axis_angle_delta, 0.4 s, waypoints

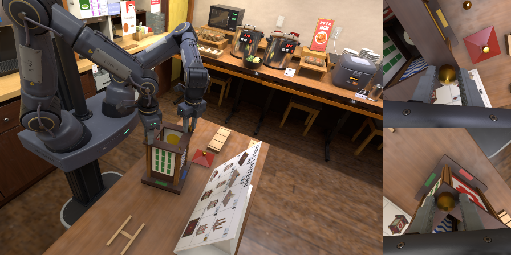R 374 -31 252, 0 0 -100, -80 60 0, 33. L 472 113 251, 0 0 -100, 38 93 0, 31. Base. Camera 733 -510 772, -30 74 -61, 89 45 11

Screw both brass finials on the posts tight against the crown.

right position: 0.0 0.0 0.0; rotation: 0.00 0.00 1.00 23.3; gripper: 3.1
left position: 0.0 0.1 0.1; rotation: 0.00 0.01 1.00 23.0
base: 0.0 0.0 0.0
